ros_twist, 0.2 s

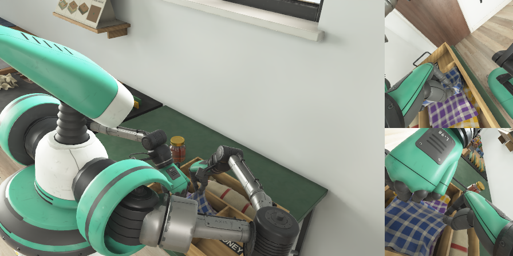R 436 -48 95, 1 0 -100, 4 100 0, 0, tips 14 37 125, 16 52 126, 7 45 63, -10 43 56, -22 42 51. L 318 -48 95, -1 0 -100, 0 100 0, 0, tips 15 -38 125, 16 -53 126, 6 -45 63, -10 -43 56, -22 -42 51. Base. Camera -246 -644 888, 62 58 -52, 70 -71 5

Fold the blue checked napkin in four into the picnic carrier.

right_twist: {linear: {x: 0.001, y: 0.005, z: -0.001}, angular: {x: 0.00, y: 0.00, z: 0.00}}
right_gripper: {position: 0.000}
right_thumb: {thumb_x: 0.000, thumb_y: 0.000, thumb_z: 0.000}
right_index: {index_x: 0.000, index_y: 0.000, index_z: 0.000}
right_middle: {middle_x: 0.000, middle_y: 0.000, middle_z: 0.000}
right_ring: {ring_x: 0.000, ring_y: 0.000, ring_z: 0.000}
right_little: {little_x: 0.000, little_y: 0.000, little_z: 0.000}
left_twist: {linear: {x: 0.001, y: 0.002, z: -0.001}, angular: {x: 0.00, y: 0.00, z: 0.00}}
left_gripper: {position: 0.000}
left_thumb: {thumb_x: 0.000, thumb_y: 0.000, thumb_z: 0.000}
left_index: {index_x: 0.000, index_y: 0.000, index_z: 0.000}
left_middle: {middle_x: 0.000, middle_y: 0.000, middle_z: 0.000}
left_ring: {ring_x: 0.000, ring_y: 0.000, ring_z: 0.000}
left_little: {little_x: 0.000, little_y: 0.000, little_z: 0.000}
cmd_vel: {linear: {x: 0.000, y: 0.000}, angular: {z: 0.00}}
